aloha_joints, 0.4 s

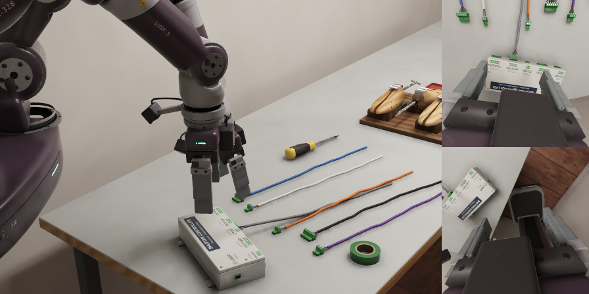R joints -37 30 19 87 0 44 37, 407 75 268, 0 0 -100, 0 -100 0, 94. L joints 20 27 40 96 -24 5 35, 424 330 147, 18 10 -98, 51 -86 0, 94. Torso joints 824. Camera 534 -815 769, -10 90 -43, 99 10 -4
[0.346, 0.479, 0.700, 1.676, -0.427, 0.091, 0.605, 1.00, -0.650, 0.519, 0.337, 1.520, -0.001, 0.767, 0.649, 1.00, 0.824]

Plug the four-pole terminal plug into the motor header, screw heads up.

done
